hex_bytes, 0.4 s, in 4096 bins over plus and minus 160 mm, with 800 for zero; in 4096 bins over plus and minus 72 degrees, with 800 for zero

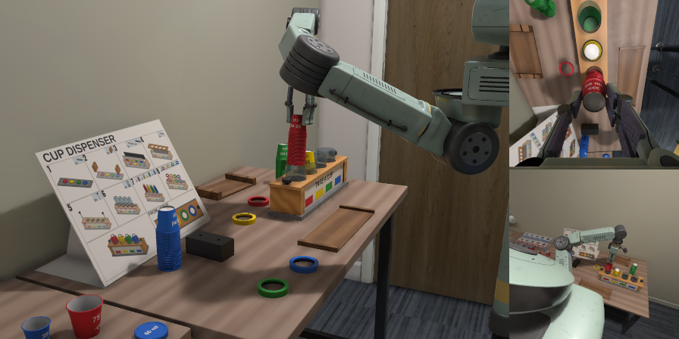R 115 249 1432, -6 99 -8, 84 1 -54, 40. Base. Camera 507, 0 26 96, 100 1 0

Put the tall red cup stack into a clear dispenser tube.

82680183E800800800AF2800800800
